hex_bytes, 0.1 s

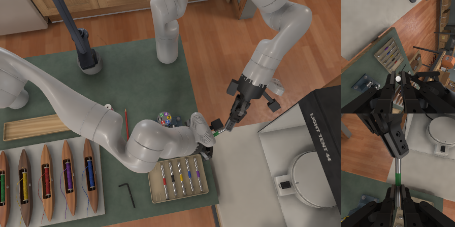R 110 724 169, 52 82 24, 43 0 -91, 9. L 179 691 209, -33 70 -63, -23 -71 -67, 9. Camera 938, 0 95 32, 100 0 0

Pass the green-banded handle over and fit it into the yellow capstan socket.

800800800800800800A26800800800800800800FFB
